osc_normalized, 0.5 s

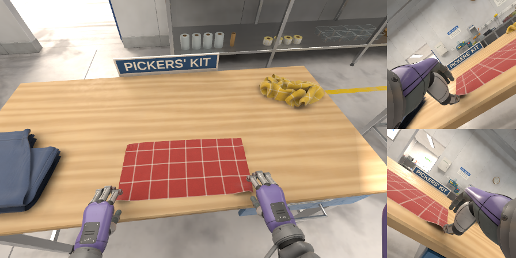R 296 -194 855, 62 3 -79, 79 4 62, 43, tips 15 18 124, 21 76 125, 4 76 125, -12 76 122. L 291 193 852, 61 -2 -79, -79 4 -61, 41, tips 15 -19 125, 21 -75 125, 4 -75 125, -13 -76 122. Base. Head -5 52. Camera 123 -6 1383, 61 -5 -79, -9 -100 0

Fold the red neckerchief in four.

[0.077, 0.021, 0.242, -0.045, 0.258, 0.319, -0.05, 0.000, 0.000, 0.000, 0.000, 0.000, 0.000, 0.000, 0.000, 0.000, 0.000, 0.000, 0.000, 0.018, -0.048, 0.233, 0.053, 0.269, -0.353, -0.04, 0.000, 0.000, 0.000, 0.000, 0.000, 0.000, 0.000, 0.000, 0.000, 0.000, 0.000, 0.000, 0.000, 0.000, 0.000, 0.000, 0.000]
